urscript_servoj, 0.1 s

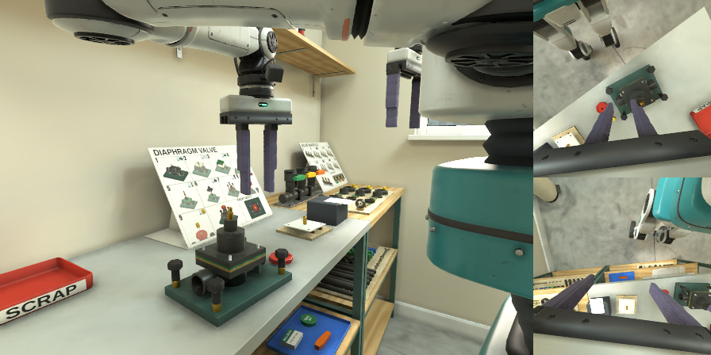R joints 132 65 -98 121 -58 107 -121, 321 -280 1150, 0 0 -100, 0 100 0, 128. L joints 97 34 -86 105 98 -95 59, 427 118 1020, 0 -1 -100, 22 98 -1, 40. Torso joints 388. Base. Camera 11 480 1113, 73 -67 -13, -68 -73 0
servoj([2.3077, 1.1399, -1.7017, 2.1047, -1.0182, 1.8691, -2.1120]) # right
rq_move(0) # right
servoj([1.6932, 0.5921, -1.5089, 1.8408, 1.7043, -1.6594, 1.0367]) # left
rq_move(175) # left
set_torso([0.388])
set_base([0.000, 0.000, 0.0000])

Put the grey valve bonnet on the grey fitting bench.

servoj([1.6958, 0.6600, -1.5170, 1.8014, 1.6925, -1.6745, 1.1788]) # left
rq_move(170) # left
